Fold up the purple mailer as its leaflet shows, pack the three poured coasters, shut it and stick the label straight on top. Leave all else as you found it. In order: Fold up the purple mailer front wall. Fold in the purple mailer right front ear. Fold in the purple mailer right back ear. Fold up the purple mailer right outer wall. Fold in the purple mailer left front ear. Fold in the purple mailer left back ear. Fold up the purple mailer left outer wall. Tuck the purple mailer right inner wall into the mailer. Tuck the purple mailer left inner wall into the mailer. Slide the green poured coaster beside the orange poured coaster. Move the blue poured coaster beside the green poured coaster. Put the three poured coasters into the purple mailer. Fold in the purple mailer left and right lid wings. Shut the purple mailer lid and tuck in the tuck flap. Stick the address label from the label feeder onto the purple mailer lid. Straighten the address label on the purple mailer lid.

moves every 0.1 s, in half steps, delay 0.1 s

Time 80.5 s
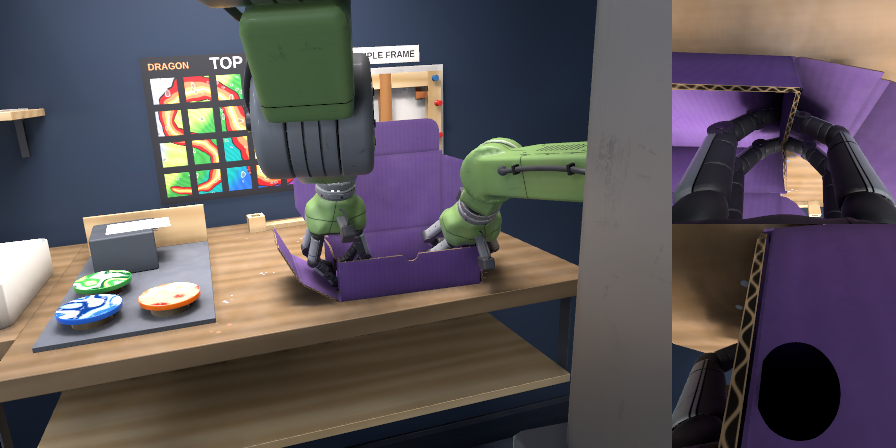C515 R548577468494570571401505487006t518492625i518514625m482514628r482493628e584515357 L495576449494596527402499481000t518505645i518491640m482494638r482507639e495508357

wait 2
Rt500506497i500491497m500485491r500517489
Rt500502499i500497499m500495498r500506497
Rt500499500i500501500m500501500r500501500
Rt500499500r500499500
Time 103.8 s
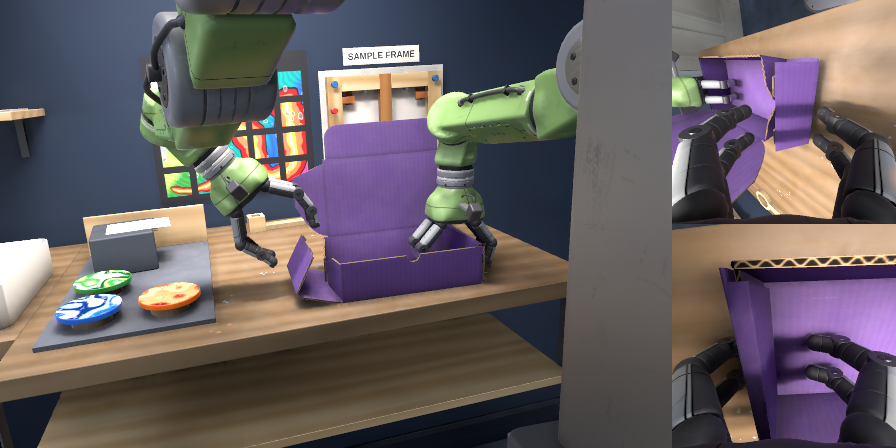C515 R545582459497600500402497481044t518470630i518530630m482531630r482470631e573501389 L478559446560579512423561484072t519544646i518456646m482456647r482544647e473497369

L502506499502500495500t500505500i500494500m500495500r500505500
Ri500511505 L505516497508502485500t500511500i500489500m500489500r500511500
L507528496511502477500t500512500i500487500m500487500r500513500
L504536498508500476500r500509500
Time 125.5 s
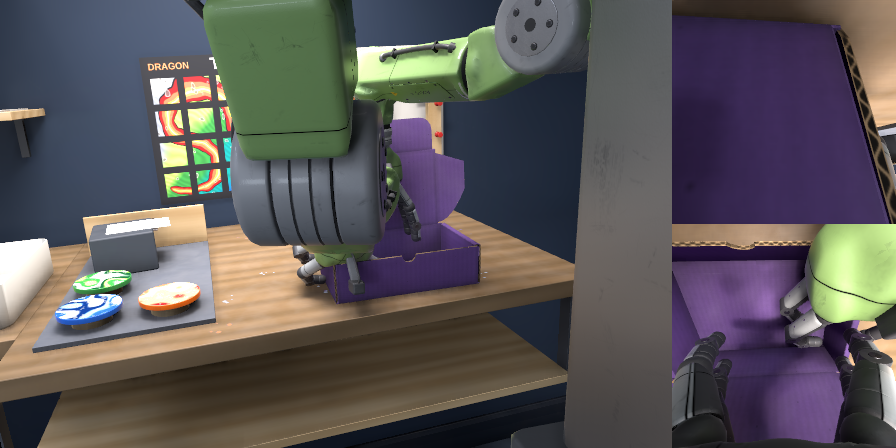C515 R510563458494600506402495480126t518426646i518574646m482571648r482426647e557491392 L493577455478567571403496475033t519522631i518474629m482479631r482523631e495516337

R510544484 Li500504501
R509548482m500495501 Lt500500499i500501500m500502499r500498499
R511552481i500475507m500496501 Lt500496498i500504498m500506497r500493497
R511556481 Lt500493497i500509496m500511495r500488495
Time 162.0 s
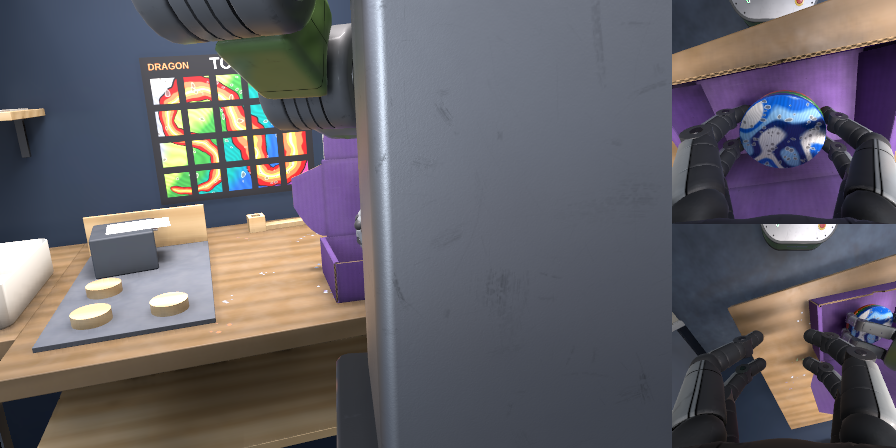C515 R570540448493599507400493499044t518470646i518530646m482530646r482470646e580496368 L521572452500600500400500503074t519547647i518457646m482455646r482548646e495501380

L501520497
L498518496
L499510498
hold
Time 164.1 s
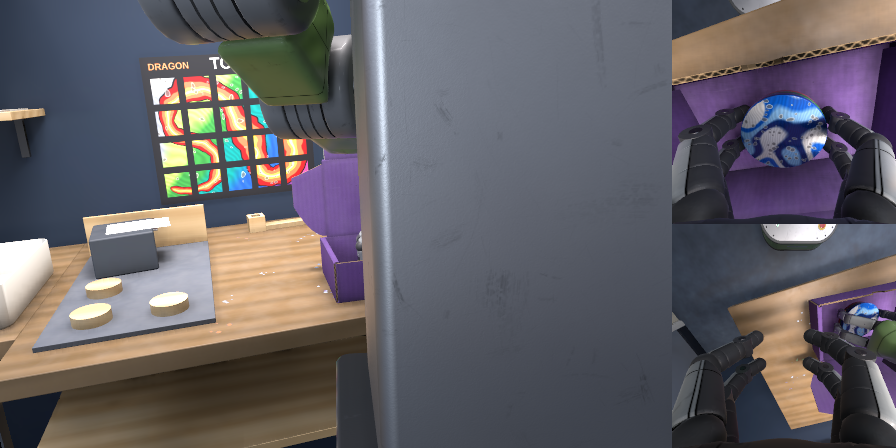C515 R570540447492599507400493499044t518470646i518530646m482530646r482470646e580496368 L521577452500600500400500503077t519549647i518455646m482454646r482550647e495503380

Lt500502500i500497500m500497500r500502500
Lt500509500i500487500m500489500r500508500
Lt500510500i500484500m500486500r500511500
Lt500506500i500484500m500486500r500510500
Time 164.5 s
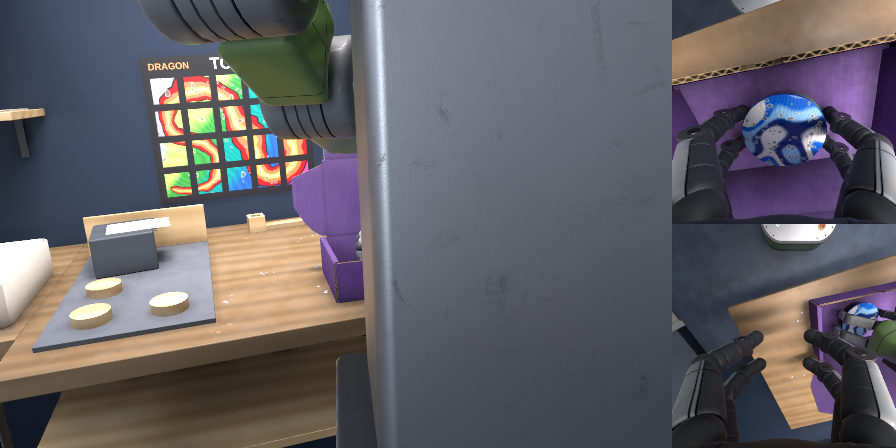C515 R570539447492599507400493499044t518470646i518530646m482530646r482470646e580496368 L521577452500600500400500503089t519554647i518449647m482448647r482555647e495503380

Li500489499m500494500r500502500
L499500498m500501500r500498500
Li500501500r500496500
L499472498i500505501m500504500r500496500
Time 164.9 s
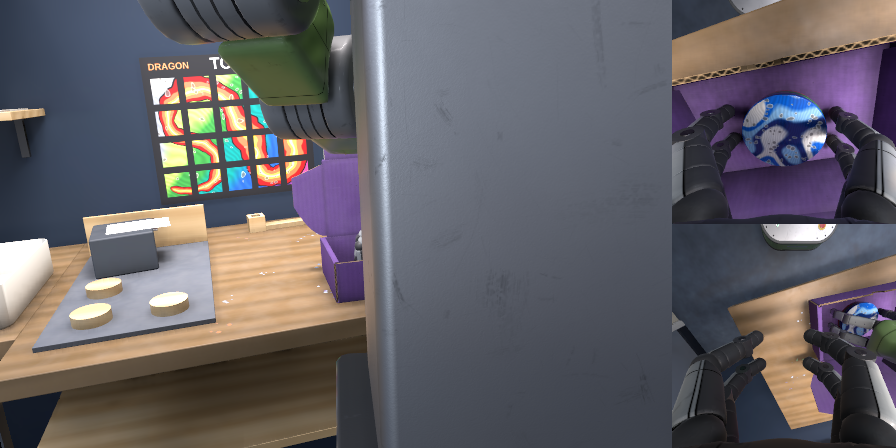C515 R570540447492599507400493499044t518470646i518530646m482530646r482470646e580496368 L521578452500600500400500503105t519558647i518436646m482439647r482560647e495503380

L499422498t499495500i500508502m500506501r500494501
L492386497t499488500i500517502m500515501r500485501
L479380493501500497500t500482500i500526501m500524501r500476501
L452394488503500496500t500504500i500500499m500500499r500501500
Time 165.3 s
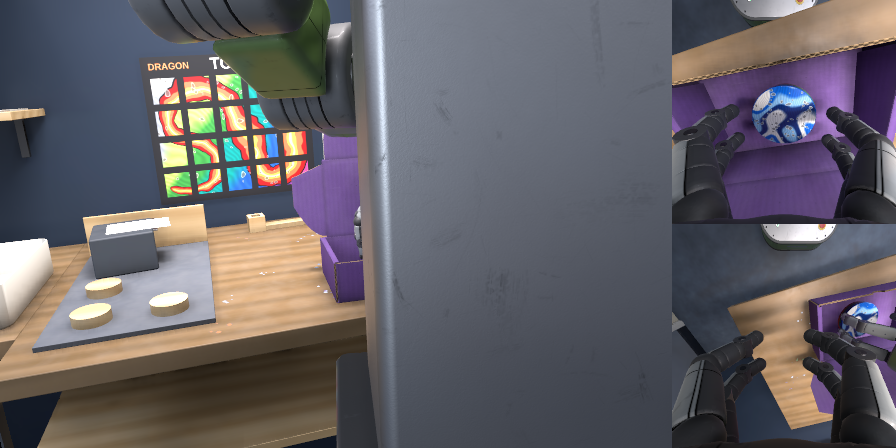C515 R570540448492599507400492499044t518470646i518530646m482530646r482470646e580496368 L520561452500600501400500503086t518550647i518448648m482449647r482550648e494497378

L420414482504498494500i500490499m500489499r500512499
L397430477505496493500
L389436474505496493500t500505499i500492499
L413452478504498496500
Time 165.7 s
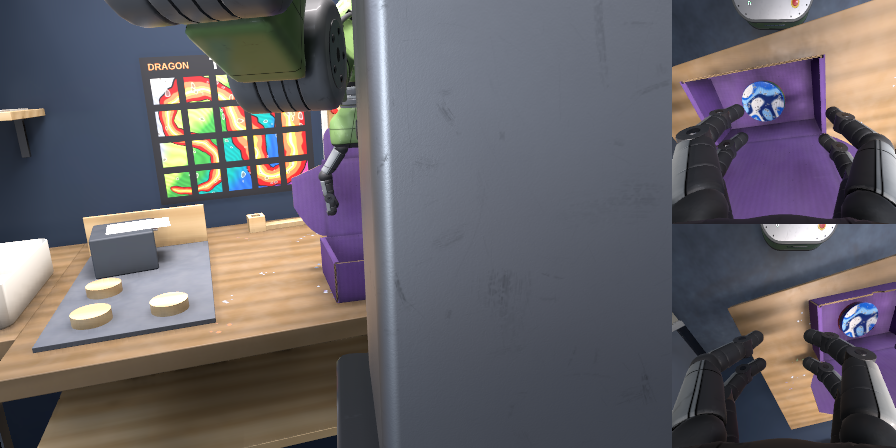C515 R570540447492599507400492499044t518470646i518530646m482530646r482470646e580496368 L503543448505600506400505501096t518556647i518444647m482444647r482556647e486494369

L456476488
L489494496500500500500
hold
hold
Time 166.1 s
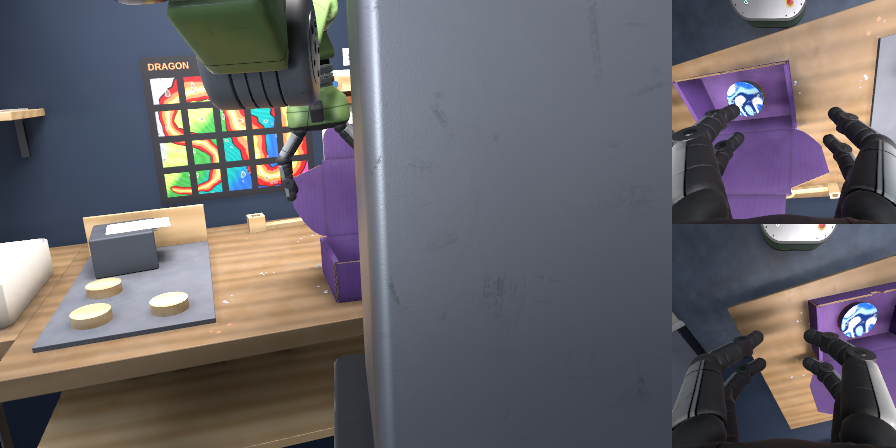C515 R570539447493599507400493499044t518470646i518530646m482530646r482470646e580496368 L494539446507599507400507501099t518557647i518442647m482443647r482557647e484494367

hold
B499500501
B492494511
B480485527
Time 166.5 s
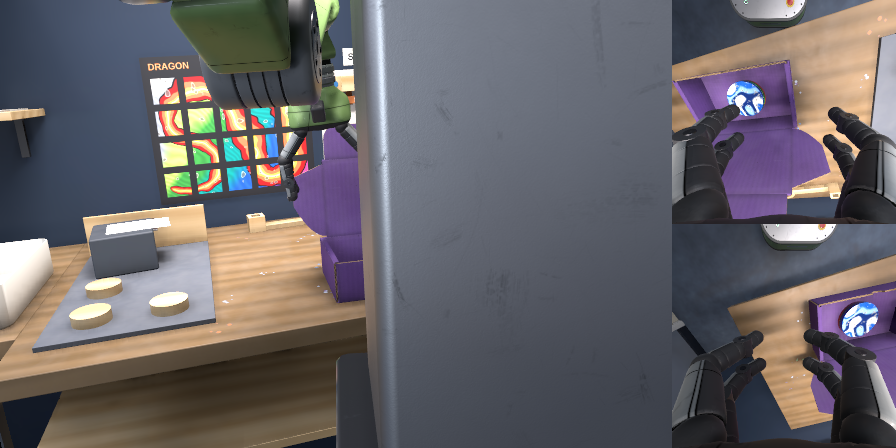C515 R570540447493599507400493498044t518470646i518530646m482530646r482470646e580496367 L494539446507600507400507501099t518557647i518442647m482443647r482557647e485494365

B469476543
L509490487 B463471550
B464472548
B472479537
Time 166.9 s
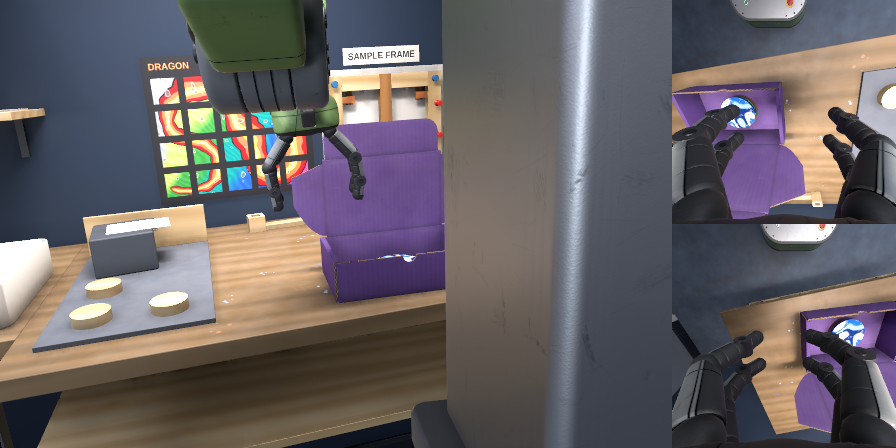C515 R565539438492599506401493486044t518470646i518530646m482530646r482470646e586496359 L490538427506599508401507488099t518557647i518442647m482443647r482557647e491494344

B487490519
hold
hold
hold
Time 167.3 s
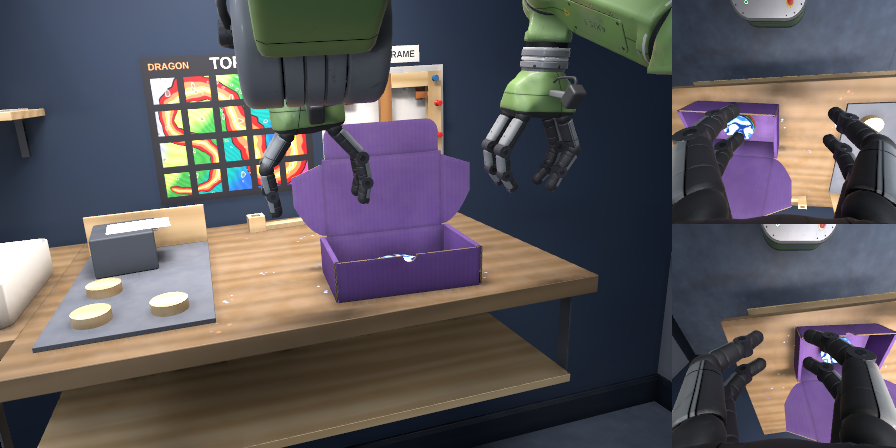C515 R564539434491599506402492481044t518470646i518530646m482530646r482470646e587496359 L490538419505599509402507483099t518557647i518442647m482443647r482557647e493494340

hold
hold
hold
hold
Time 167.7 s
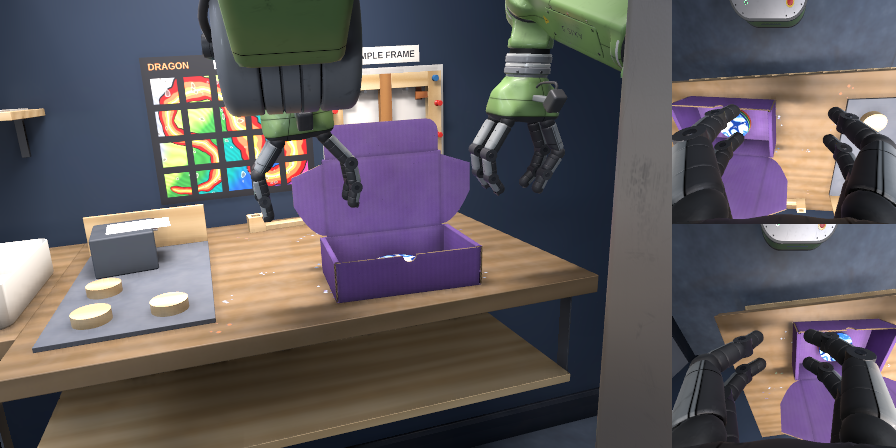C515 R563539435491599506402493481044t518470646i518530646m482530646r482470646e587496358 L489539420506599508402507483099t518557647i518442647m482443647r482557647e493494340

hold
hold
hold
R499500512512490505500 L494500510513510498500t500493500i500504500m500504500r500496500
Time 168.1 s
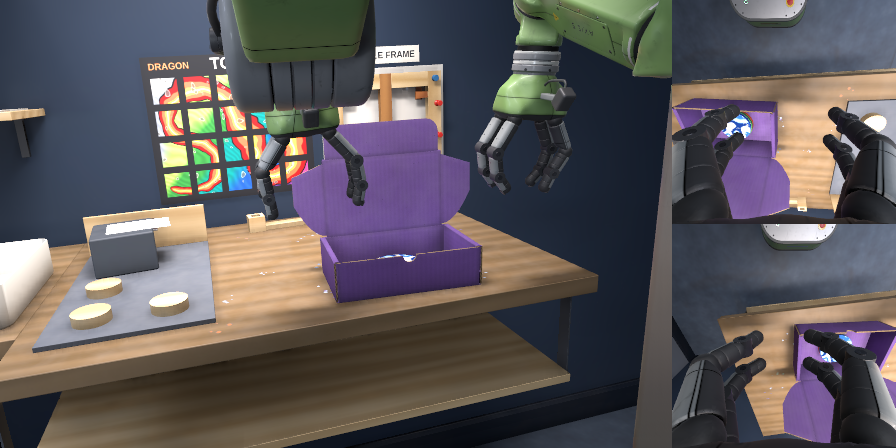C515 R563540435491599506402493481044t518470646i518530646m482530646r482470646e587496358 L489539420505600508402507483099t518557647i518442647m482443647r482557647e493494340

R502498521522480514500 L490500521526520494500t500488500i500509500m500510500r500490500
R502498526529474517500 L488500526532524493500t500487500i500511500m500512500r500488500
R502500530529474517500 L487502529532526493500t500492500i500511500m500512500r500488500
R501504533528476515500 L486504531533526495500i500512500m500512500r500488500
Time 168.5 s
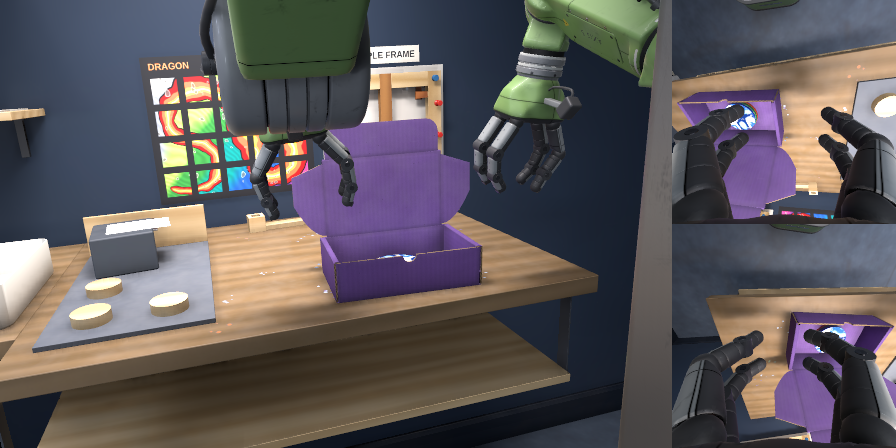C515 R563540440480596519407488465044t518470646i518530646m482530646r482470646e589501356 L487539426512596524401512499078t518545647i518451647m482452647r482548647e492499337

R499504534528476515500 L484504535532524493500t500498500i500512500m500512500r500488500
R499502534529476517500 L485504534532524493500t500496500i500512500m500512500r500488500
R501500533529476517500 L486502531532524493500t500494500i500510500m500505500r500495500
R502500530529476517500 L486502529533524495500t500490500i500505500m500505500r500495500
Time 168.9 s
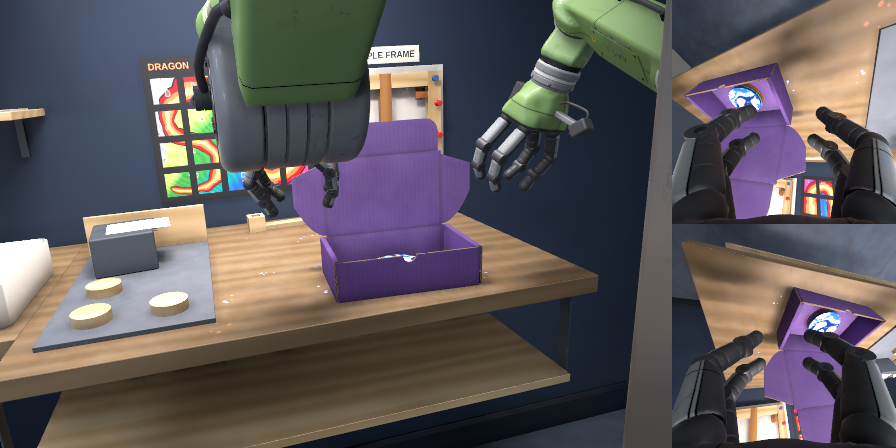C515 R562540448464588532417485447044t518470646i518530646m482530646r482470646e591506354 L484540434522588543403515520061t518541647i518464647m482466647r482534647e491504335

R502502530528476515500 L486502529533524495500t500499500
R501502533529474514500 L486504531532526493500t500494499i500511498m500513498r500487498
R501504533529474517500 L487504533530526494500t500496500i500502500m500502500r500498500
R499504534529476517500 L485506534530524494500
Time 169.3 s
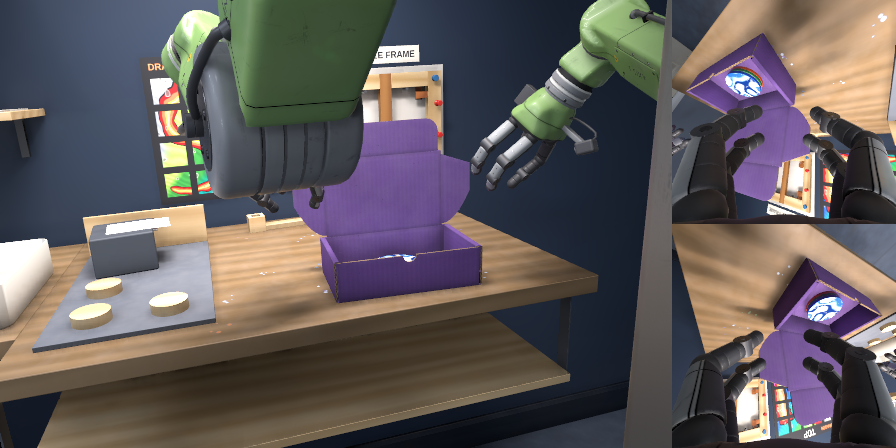C515 R561540456447575540430489430044t518470646i518530646m482530646r482470646e593509356 L481540441535575556410512541047t518535646i518472646m482473646r482527646e488507336

R499504538528476515500 L485504538532524493500t500497501
R493504548525478514500 L488504548530522494500t500498500
R486502558522480514500 L492504560527520496500t500499500
R479502566515488508500 L499502570517512498500m500499500
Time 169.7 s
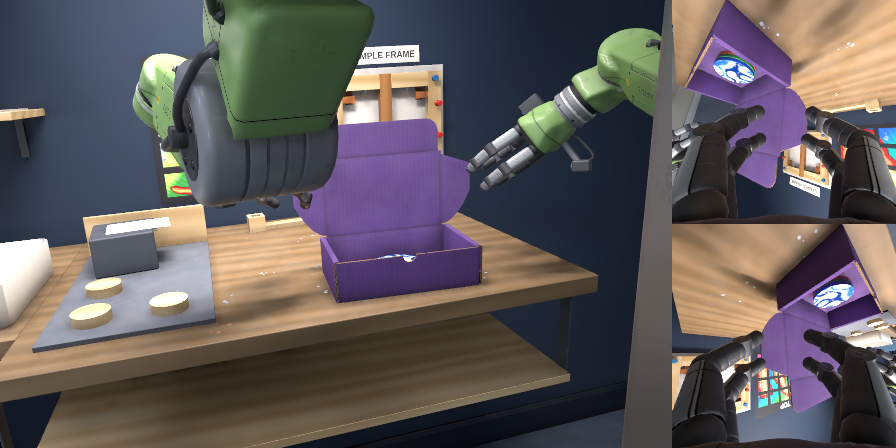C515 R560541466432560542444495417044t518470646i518530646m482530646r482470646e595510364 L479541451549559564419505558044t518531647i518470647m482470647r482530647e482508344

R469502564 L509502572
R449502536502506499500 L535502552502494499500
R438502506502514499500 L557502525500486500500
R454502480502530499500 L549502496499470503500
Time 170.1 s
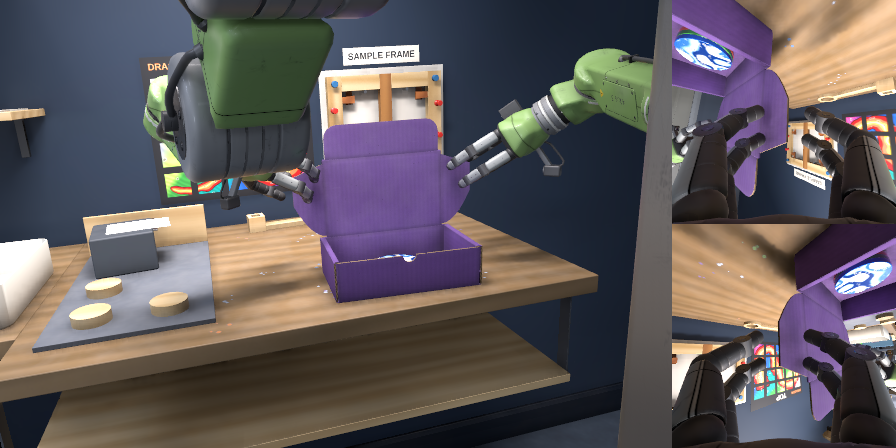C515 R551542477430556544445498416044t518470646i518530646m482530646r482470646e593509370 L483542465550556566419503559044t518530647i518470647m482470647r482530647e483507351

R481500469501546497500 L528500480499454503500
R492502470501554497500 L517502476501446502500
R492504479502556499500 L515504481501444502500
R490508485500554500500 L514508488501446502500
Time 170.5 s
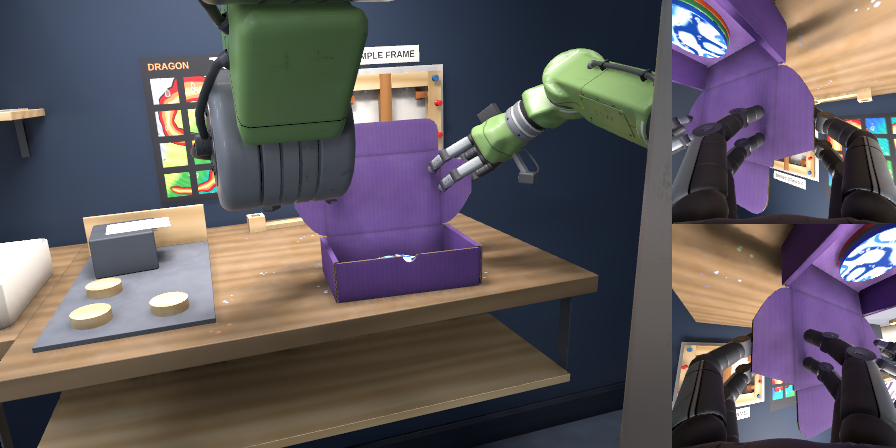C515 R547543472449557565421499439046t518468647i518530646m482531646r482470646e590512354 L488543462525557578405502530046t518532647i518470647m482469647r482530647e491511337

R486512485500554500500 L518512491499446503500
R481512485499554498500m500499500 L522512491498446501500t500497499
R477510485501552497500t500504499i500496499m500496499r500504499 L525510492500450500500
R477506485502540499500t500508498i500490498m500490498r500510498 L526508494501460502500
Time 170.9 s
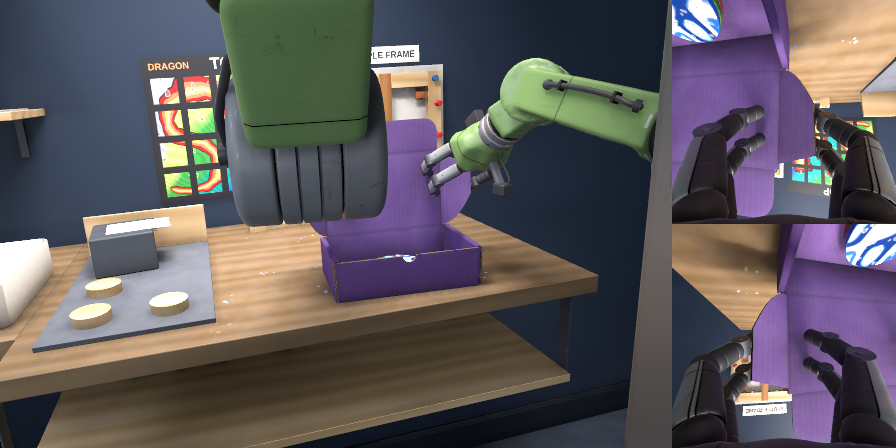C515 R545544470478557579404500473046t518468647i518530646m482530646r482470646e587513349 L491544460494557582400501492046t518532647i518470647m482470646r482530647e496511332

R477504485500524500500t500511497i500484496m500486497r500516496 L527504496501474502500t500497500
R477502485500506500500t500500501i500504501m500503501r500497501 L529500495500494500500
R477500485500490500500m500508502 L528500493499512498500
R477500480498472501500t500495502r500489502 L528500489499528498500t501496499
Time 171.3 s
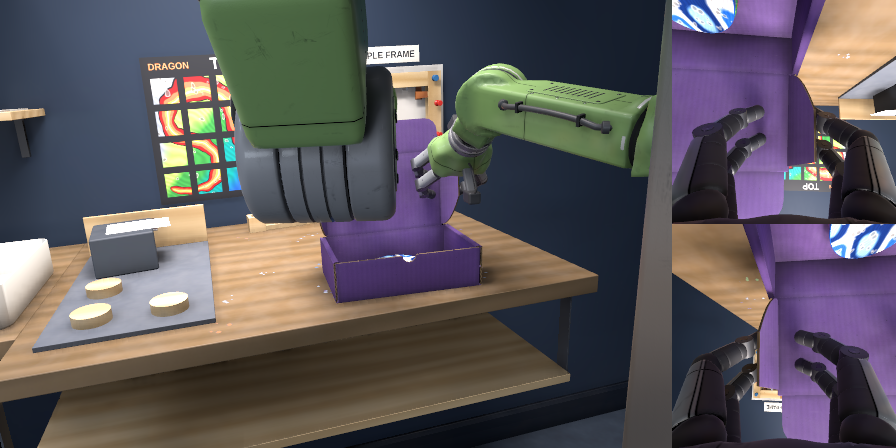C515 R541545467488556582401501485035t518472646i518522645m482523645r482475646e586513348 L496545459483557581402500480046t518532647i518470647m482470647r482530647e497511332

R487500478498462501500i500505501r500494501 L518500482499536498500
R531494473494476501500 L478492464495524498500
R578488468486498498500t501502500r500502500 L437486444486502498500t500497500r500495499
R603484465477518494500r500503500 L415484432477482498500
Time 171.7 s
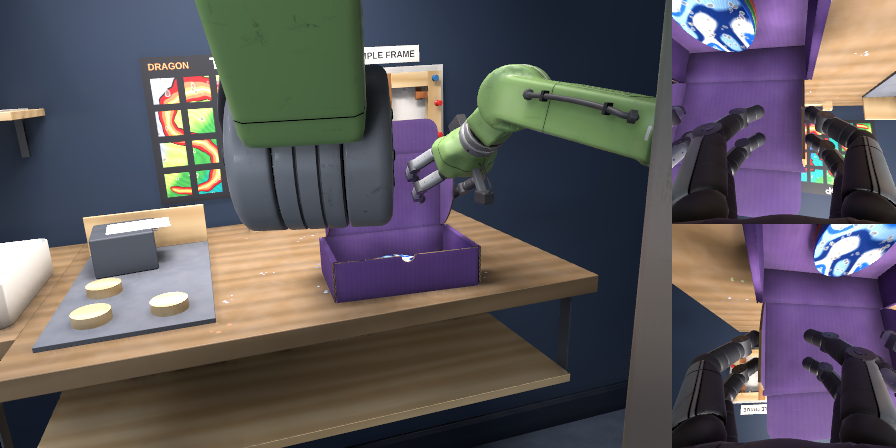C515 R543545462473559576405499467047t518467647i518530647m482530646r482466647e590512342 L495544454498559581400501497043t519529646i518470647m482470647r482532647e495510325

R602484468473530491500t501502499r500503499 L417486436472472498500t499500500r500499500
R566490481481524494500t500501499 L445490460480478501500t499502500
Rr500502500
Rr500501500 L495502498t500502500
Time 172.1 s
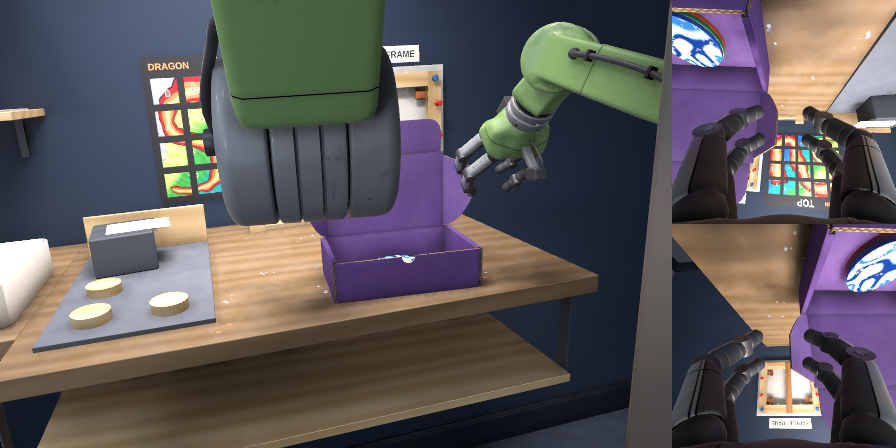C515 R560542457487571570402500482045t519470647i518530647m482530646r482469646e591510341 L482542443489570570401501483043t518529646i518470647m482470647r482530647e495508323

R500498500
L499500498500498500500
hold
R502498495
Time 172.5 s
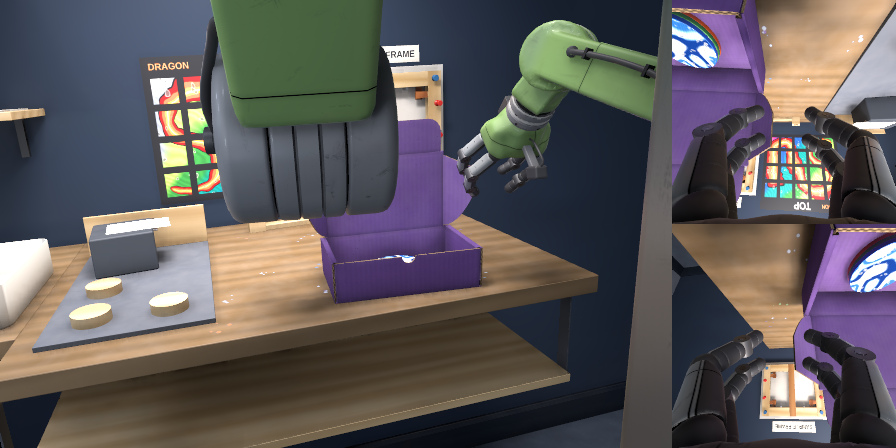C515 R560542457487571569402500482045t519470646i518530647m482530646r482469647e591510341 L481543443488571570402500482044t518530646i518470647m482470647r482530647e495508323

R502498495
hold
hold
R470484479498478479500 L501510488486506485500
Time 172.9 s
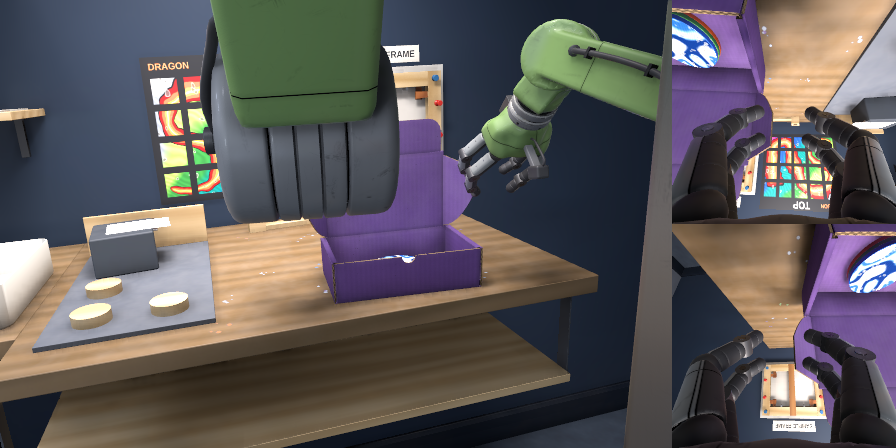C515 R560542457488571569402500482045t519470646i518530647m482530646r482469647e591510341 L481543443487571570402500482044t518530646i518470647m482470647r482530647e495508323

R439470459496454460500 L503522479474512470500
R426462449493444450500 L501522475471514463500
R425464452493444450500 L501524475468514462500
R426462463497444448500 L501524475468514462500
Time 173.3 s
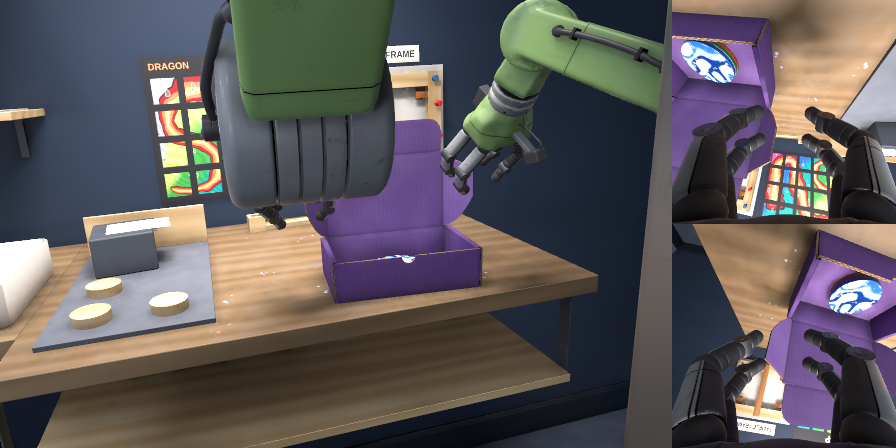C515 R548537448488576563416526453045t519470646i518530647m482530646r482469647e589507343 L483547439508582557402518488044t518530646i518470647m482470647r482530647e493505330

R429460475499442449500 L502524477468516462500
R436454496507442450500 L502526477468516462500
R443454515512444452500 L502526477469514464500
R450452534516444452500 L504528476469514464500
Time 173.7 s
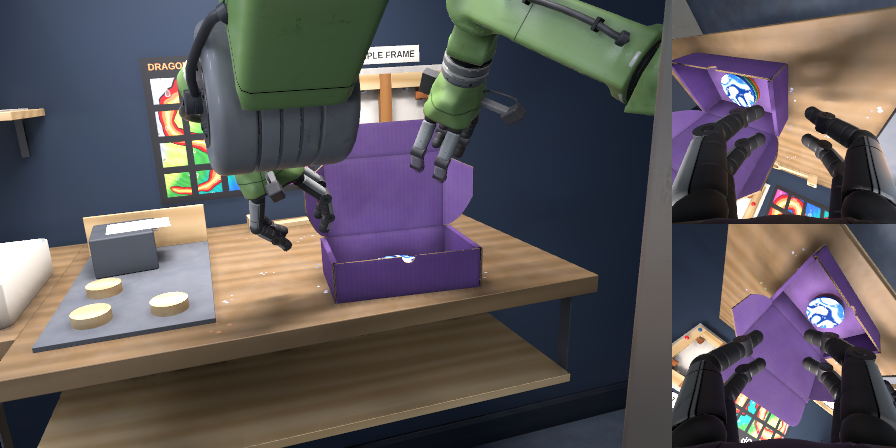C515 R534528445491578562456552427045t519470646i518530647m482530646r482469647e582504350 L484553433537586535410542492044t518530646i518470647m482470647r482530647e487501341

R457452548518446455500 L506532477471514463500
R463462565515452463500 L517546480473512469500
R468480576513460471500 L527556487479510475500
R479516571507476483500 L521546492488506486500
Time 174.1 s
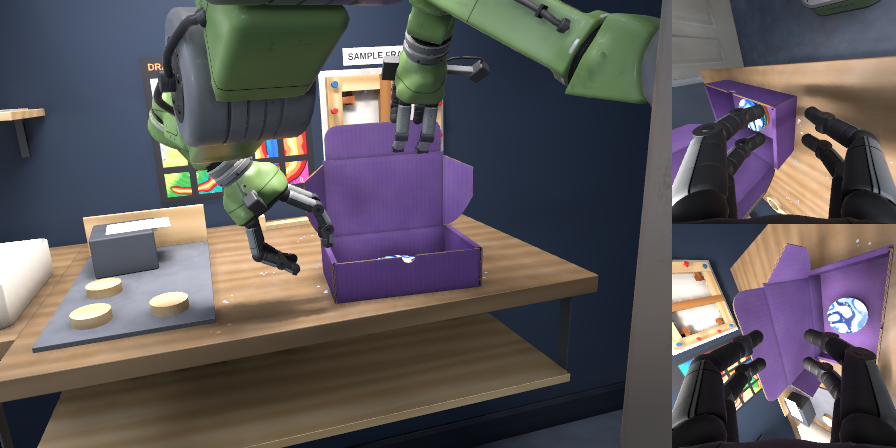C515 R524520457491574567503568426045t519470646i518530647m482530646r482469647e574501360 L487562429560579513422562489044t518530646i518470647m482470647r482530647e480499352

R491548554506492495500 L509526496
R502544521519500502500 L504516496
R504524500534500506500 L503514496
R501518524546500508500 L502508495
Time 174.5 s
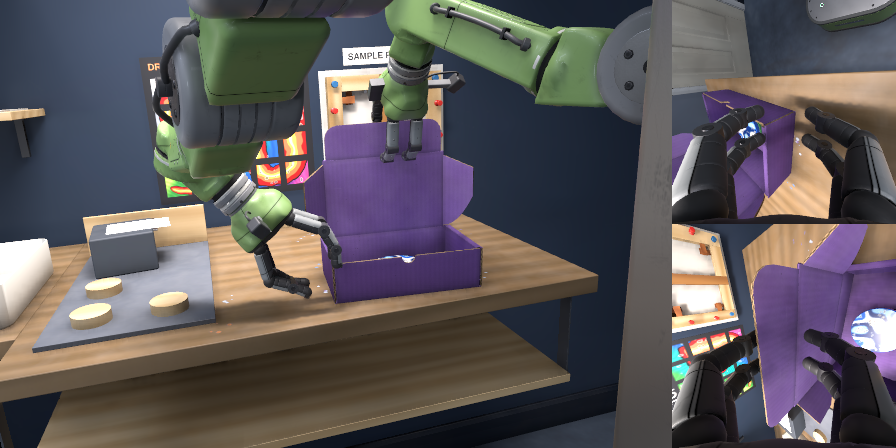C515 R522527467489567573511574434045t519470646i518530647m482530646r482469647e575505360 L489568429564576510425565488044t518530646i518470647m482468647r482530647e479500354

R494520565552500510500 Lm500503500
R493528568545500509500
R494532547534500506500 Lm500504500
R496536533524500504500 Lm500505500
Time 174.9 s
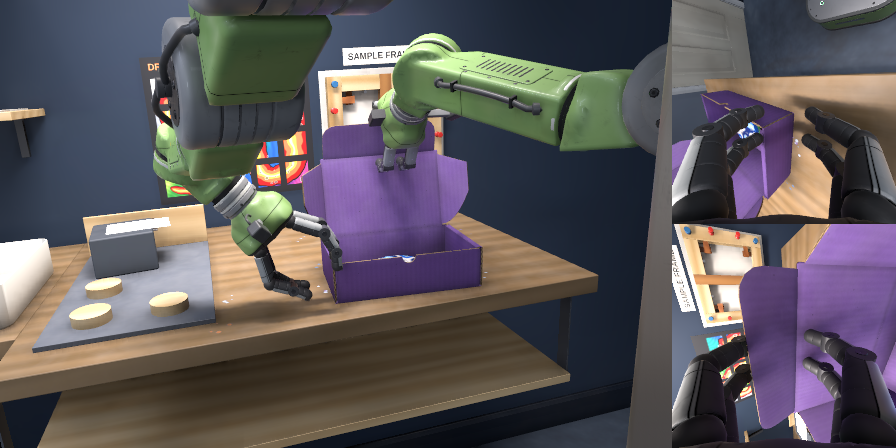C515 R520529478486540591507592461046t519467647i518529646m482529646r482469647e575510360 L489568428564576511425565489044t518530646i518470647m482466647r482530647e479500354

R498538523515500504500t499504500 Lm500506500
R501538511t499505500i500504501m500505502
R504538498t499506499i500506501m500506502 Lm500507500
R505538487t500508499 Lm500507500
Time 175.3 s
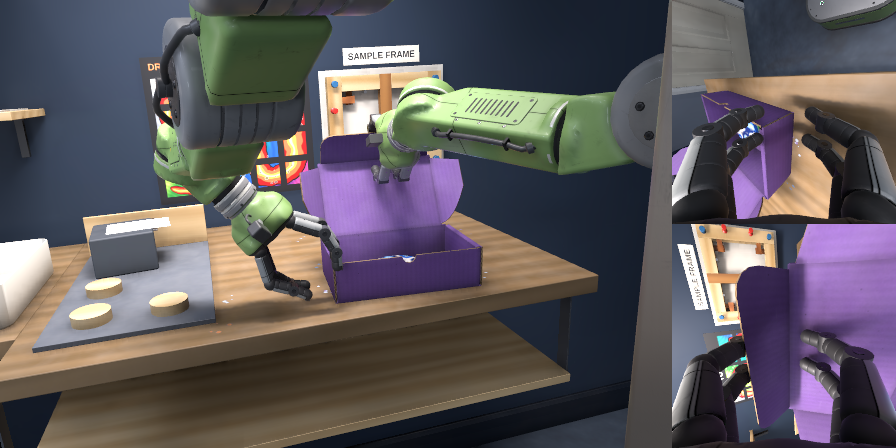C515 R519534482485531594505595469047t518465647i518528646m482528646r482469647e574512361 L489568428564576511425565489044t518530646i518470647m482467647r482530647e479500354

R508538476i500504501m500505501 Lm500508500
R508534471t500508499m500505501
R508532471i500503501m500505501 Lm500509499
R509536473t500507499i500501500r500503500 Lm500510499
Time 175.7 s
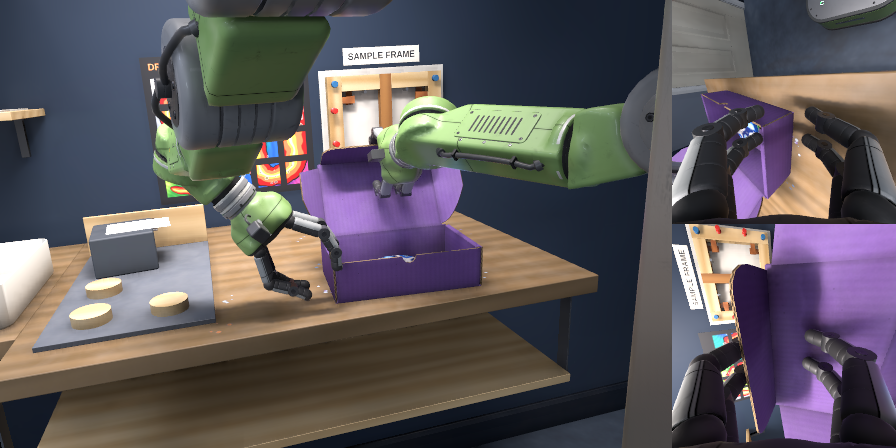C515 R520539478485530594505595470049t518467647i518532647m482532647r482466647e576514358 L489568428564576511425565489044t518530646i518470647m482467647r482530647e479500354

R511534472i500498500m500499500
R512506461487502500500t501510498i500498499r500506499 Lm500510499
R514478442474502497500t501511498m500497499r500508499
R517470416460502495500t501511498r500508499 Lm500511499
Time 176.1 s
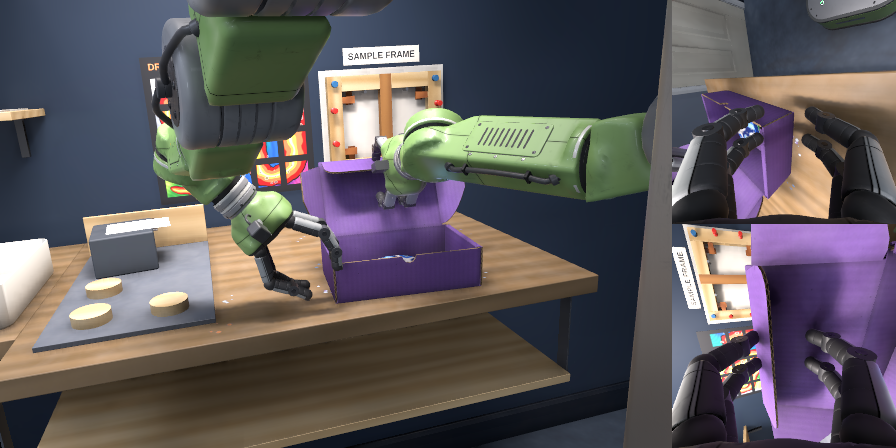C515 R521540471486535593506594465048t518468647i518531647m482532647r482466647e579514353 L489568428564576511425565489044t518530646i518470647m482467647r482530647e479500354

R520480396450500493500t500509498
R520502387445500493500 Lm500512498
R519524388445500492500
R517548398445500492500t500503499 Lm500512498
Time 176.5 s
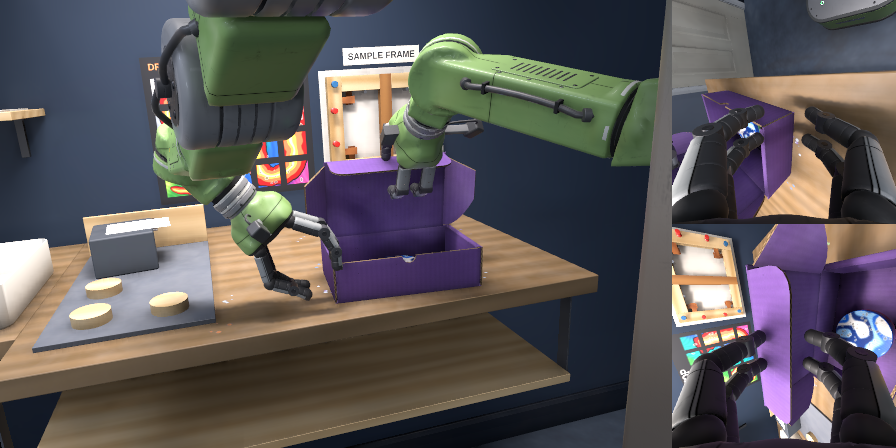C515 R524537449488564576510577437040t519474646i518531646m482531647r482470646e584510346 L489568428564576511425565489044t518530646i518470647m482468647r482530647e479500354

R518556415449504496500t500501500
R532528451461524512500t500496501
R545488487474548528500t500494501e504492503
R556470506484566539500t500494501r500499500e507496501 Lm500512498
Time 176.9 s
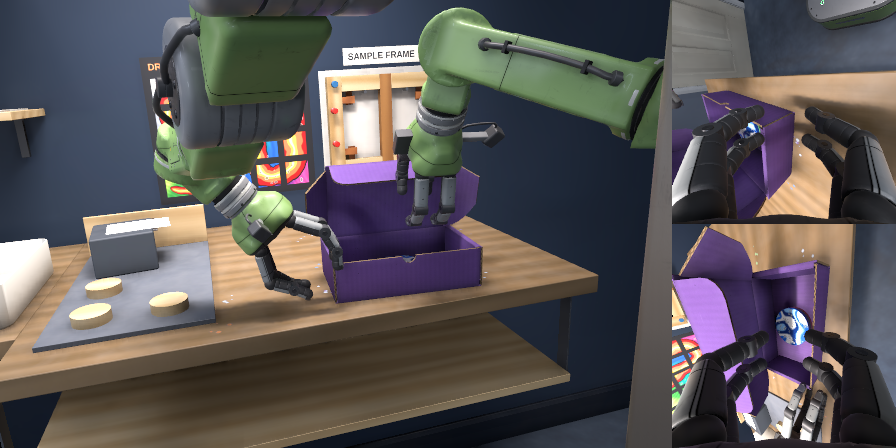C515 R530544435491583555499555417040t519475646i518531646m482531647r482472646e586508345 L489568428564576511425565489044t518530646i518470647m482468647r482530647e479500354

R563474511488574544500r500497500 L498500496496498502500
R562482512487576546500 L478470495495492503500
R558486514485574547500 L455436495496480504500m500512498
R556494515480572546500 L451428500492462506500m500502500
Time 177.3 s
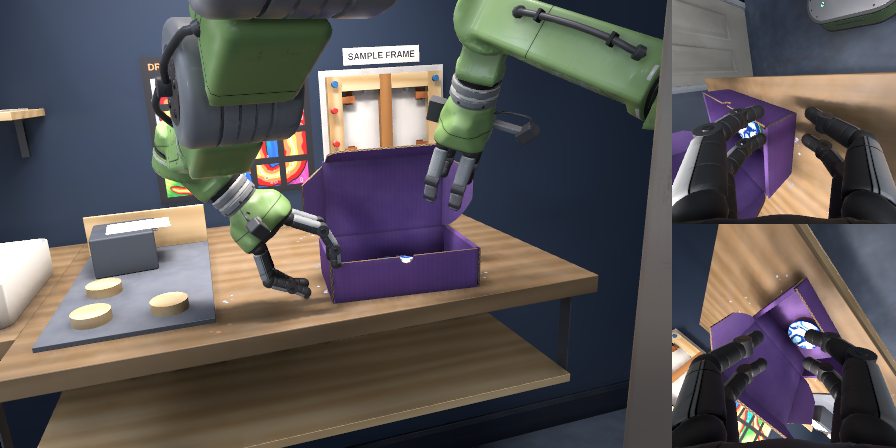C515 R542540438491586550441536428045t519470646i518531646m482531647r482470646e588507344 L486564428563577512425564485044t518530646i518470647m482477645r482530647e479498352

R555498513476568543500 L462440503487446506500m500493501
R554502514473566545500 L470448506487436506500m500491502
R554506514471564545500 L472448511488434508500m500492501
R553508516471564545500 L473448522488436508500
